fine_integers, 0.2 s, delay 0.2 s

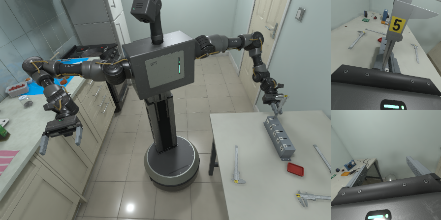R 415 -530 434, 99 -13 -7, -13 -99 -1, 110. L 464 549 142, 87 -42 -26, -44 -90 1, 15. Base. Camera 915 -283 908, -70 22 -68, 39 92 -10
41499,-53029,43379,22332,-1538,20831,11000,46386,54926,14233,22383,-5076,17096,1542,0,0,0

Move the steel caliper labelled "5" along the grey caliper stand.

41463,-53105,43353,22336,-1544,20837,11000,48386,53929,20897,22378,-5094,17101,0,-3,0,-4
